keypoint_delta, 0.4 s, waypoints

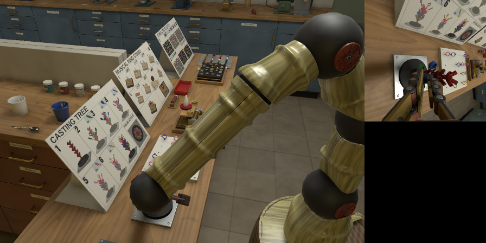R -87 630 584, -9 73 67, 18 -65 74, 7. Base. Camera 1594, 0 55 84, 100 0 0

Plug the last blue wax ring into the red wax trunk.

R502507508501498502499507492 B501500501
